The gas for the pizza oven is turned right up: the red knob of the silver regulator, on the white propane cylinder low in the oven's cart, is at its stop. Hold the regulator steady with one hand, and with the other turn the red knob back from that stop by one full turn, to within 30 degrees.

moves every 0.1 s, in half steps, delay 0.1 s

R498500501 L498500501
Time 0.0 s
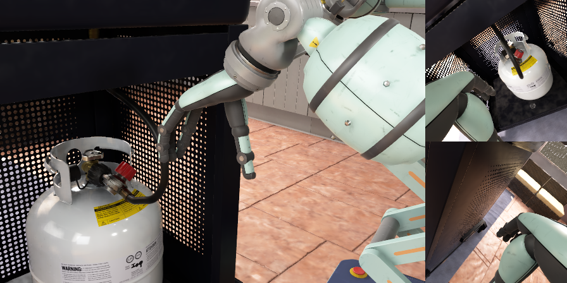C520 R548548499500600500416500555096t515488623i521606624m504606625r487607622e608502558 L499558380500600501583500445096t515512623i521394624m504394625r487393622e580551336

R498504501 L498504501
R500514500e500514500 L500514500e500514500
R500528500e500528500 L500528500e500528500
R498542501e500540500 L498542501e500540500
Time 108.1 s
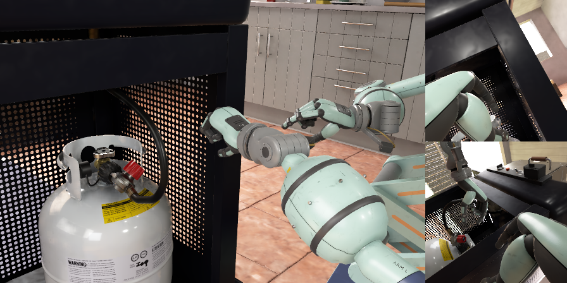C520 R545578475420557517441428464036t515512624i515581625m506544574r490540566e619573557 L501574449467567567549572451019t515477625i515430625m506457574r490460566e571590343

hold
hold
hold
hold
hold
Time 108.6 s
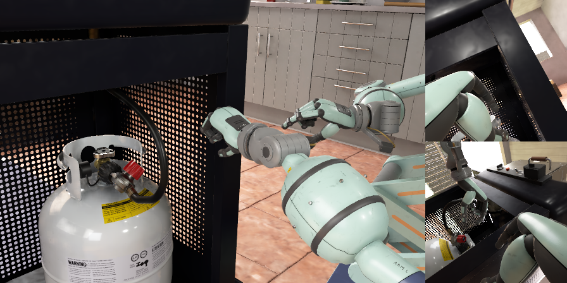C520 R545578475420557517441428464036t515512624i515581625m506544574r490540566e619573557 L501574449467567567549572451019t515477625i515430625m506457574r490460566e571590343

hold
hold
hold
hold
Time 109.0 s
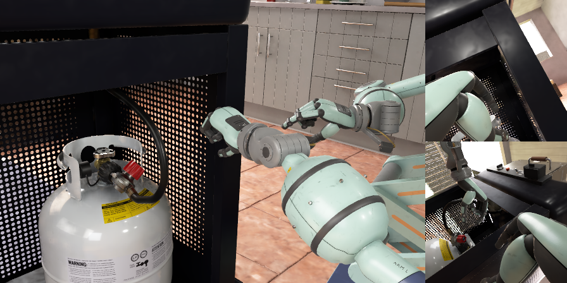C520 R545578475420557517441428463036t515512624i515581625m506544574r490540566e619573557 L501574449467567567549572451019t515477625i515430625m506457574r490460566e571590343

done
